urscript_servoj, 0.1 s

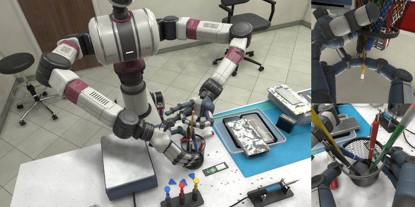R joints 118 12 53 70 14 -20 4, 734 97 73, 32 82 -47, 93 -36 1, 74, tips 0 -48 145, 23 44 147, 0 44 147, -23 44 147. L joints 105 53 69 108 116 -27 62, 702 110 148, 74 -67 9, 67 74 -1, 1, tips 0 11 128, 23 -83 143, 0 -7 130, -23 -83 143. Torso joints 149. Camera 1143 -87 670, -74 15 -66, 26 96 -8
servoj([2.0641, 0.2124, 0.9209, 1.2270, 0.2439, -0.3450, 0.0681]) # right
rq_move(106) # right
set_thumb([0.000, -0.048, 0.145]) # right
set_index([0.023, 0.044, 0.147]) # right
set_middle([0.000, 0.044, 0.147]) # right
set_ring([-0.023, 0.044, 0.147]) # right
servoj([1.8365, 0.9190, 1.2081, 1.8824, 2.0214, -0.4733, 1.0825]) # left
rq_move(254) # left
set_thumb([0.000, 0.011, 0.128]) # left
set_index([0.023, -0.083, 0.143]) # left
set_middle([0.000, -0.007, 0.130]) # left
set_ring([-0.023, -0.083, 0.143]) # left
set_torso([0.149])

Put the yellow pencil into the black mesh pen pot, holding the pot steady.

servoj([2.0711, 0.2091, 0.9191, 1.2187, 0.2446, -0.3547, 0.0733]) # right
rq_move(135) # right
set_thumb([0.000, -0.042, 0.145]) # right
set_index([0.023, 0.040, 0.147]) # right
set_middle([0.000, 0.041, 0.147]) # right
set_ring([-0.023, 0.041, 0.147]) # right
servoj([1.8073, 0.9056, 1.1997, 1.8598, 1.9894, -0.4765, 1.0962]) # left
rq_move(255) # left
set_thumb([0.000, 0.009, 0.127]) # left
set_middle([0.000, -0.003, 0.128]) # left
set_torso([0.146])
